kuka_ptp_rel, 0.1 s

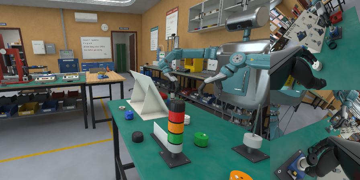R joints 102 46 -109 87 130 -59 -74, 494 -188 121, 0 0 -100, -15 99 0, 48, tips 15 15 125, 23 78 125, 6 78 126. L joints 86 53 -81 122 67 -59 27, 463 133 163, 0 0 -100, -71 71 0, 60, tips 15 -9 124, 21 -84 125, 4 -84 125. Torso joints 287. Base. Camera 1084 731 398, -29 -92 -25, -95 31 -2

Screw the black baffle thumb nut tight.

R: PTP_REL {A1 -0.92, A2 -4.81, A3 0.69, A4 -6.55, A5 0.10, A6 -9.02, A7 -11.25}
R: GRIP(48.2)
L: PTP_REL {A1 -0.08, A2 -0.05, A3 -0.05, A4 -0.07, A5 -0.08, A6 0.06, A7 0.00}
L: GRIP(60.4)
